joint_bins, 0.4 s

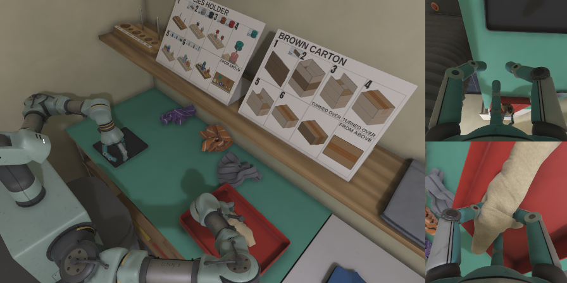R joints 109 55 -127 126 -148 71 67, 507 -282 76, 51 -2 -86, -86 3 -51, 26, tips 0 -30 147, 12 13 143, -11 12 142. L joints 70 65 -66 130 -118 101 66, 373 237 101, 2 -29 -96, 83 54 -15, 39, tips 0 27 146, 24 -14 147, -24 -14 147. Torso joints 292. Base. Camera 47 -579 1043, 53 46 -71, 70 -71 6

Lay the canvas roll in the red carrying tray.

121 129 133 127 146 134 115 20 128 128 128 128 128 128 128 128 128 126 128 127 128 127 126 128 71 128 128 128 128 128 128 128 128 128 131 128 128 128
